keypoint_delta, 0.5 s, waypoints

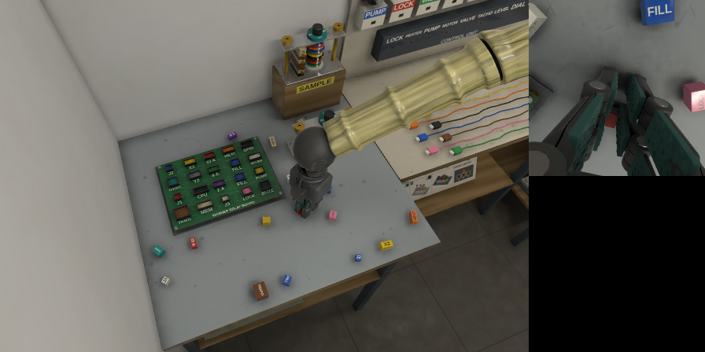R 90 841 453, 1 100 0, 72 0 -69, 11. Base. Camera 1679, -1 84 54, 100 2 0

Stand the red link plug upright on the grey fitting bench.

R496483491512499505506499513 B500500500
